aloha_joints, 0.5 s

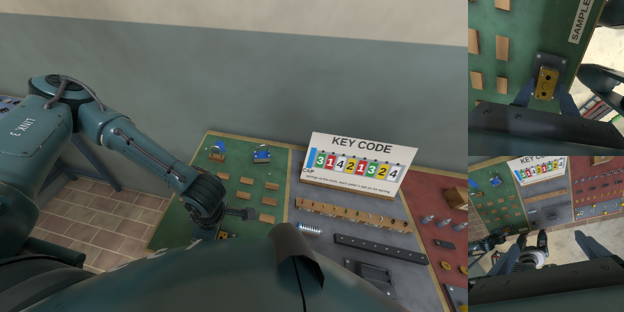R joints 161 46 -121 97 -42 109 -133, 336 -245 1371, 0 0 -100, 0 -100 0, 110. L joints 85 34 -119 134 63 -71 15, 259 111 905, 1 0 -100, -100 1 -1, 46. Torso joints 479. Base. Head 14 48. Camera 106 19 1406, 65 16 -74, 24 -97 0
[1.475, 0.590, -2.072, 2.333, 1.101, -1.242, 0.262, 0.42, 2.807, 0.797, -2.107, 1.698, -0.726, 1.901, -2.328, 1.00, 0.479, 0.000, 0.000, 0.000, 0.246, 0.837]

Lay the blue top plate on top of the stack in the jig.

[1.570, 0.657, -2.013, 2.286, 1.260, -1.244, 0.274, 0.42, 2.807, 0.792, -2.106, 1.690, -0.724, 1.906, -2.330, 1.00, 0.477, 0.000, 0.000, 0.000, 0.245, 0.836]
